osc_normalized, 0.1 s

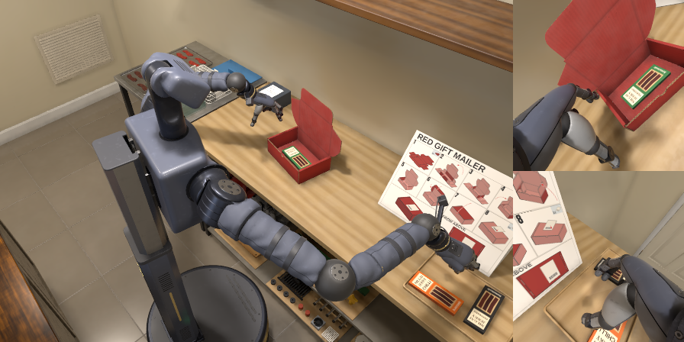R 635 -560 910, 30 18 -94, 49 -87 -1, 68, tips 15 5 124, 24 88 125, 6 88 125, -10 40 66, -22 39 59. L 495 263 953, 0 0 -100, -97 23 0, 96, tips 15 12 123, 23 -104 125, 6 -107 125, -10 -40 66, -22 -39 60. Base. Camera -174 -882 1975, 34 63 -70, 86 -51 -5

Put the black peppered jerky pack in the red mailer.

[0.003, -0.148, -0.028, -0.010, 0.000, -0.065, -0.42, 0.000, 0.000, 0.000, 0.000, 0.000, 0.000, 0.000, 0.000, 0.000, 0.000, 0.000, 0.000, 0.000, 0.000, 0.000, 0.000, 0.000, 0.000, 0.000, 0.000, 0.000, -1.00, 0.000, 0.000, 0.000, 0.000, 0.000, 0.000, 0.000, 0.000, 0.000, 0.000, 0.000, 0.000, 0.000, 0.000, 0.000, 0.000, 0.000, 0.000]
